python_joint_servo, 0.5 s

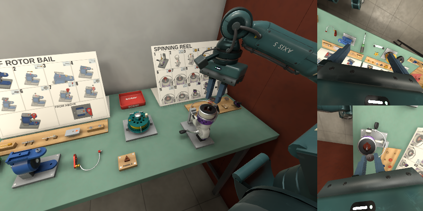R joints 103 83 -79 119 -77 110 -62, 338 -375 191, 0 -1 -100, 98 18 0, 23. L joints -9 132 29 91 133 -102 20, 379 366 354, 0 0 -100, 0 100 0, 110. Torso joints 303. Base. Head -29 38. Camera 105 -41 444, 69 -38 -62, -48 -88 0
right.servo_j([1.797, 1.447, -1.387, 2.082, -1.349, 1.914, -1.080])
right.gripper.move(0.023)
left.servo_j([-0.158, 2.303, 0.508, 1.593, 2.317, -1.778, 0.356])
left.gripper.move(0.110)
torso.move(0.303)
base.move(0.000, 0.000, 0.000)
head.move(-0.504, 0.667)

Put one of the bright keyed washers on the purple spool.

right.servo_j([1.790, 1.439, -1.382, 2.119, -1.328, 1.906, -1.080])
right.gripper.move(0.014)
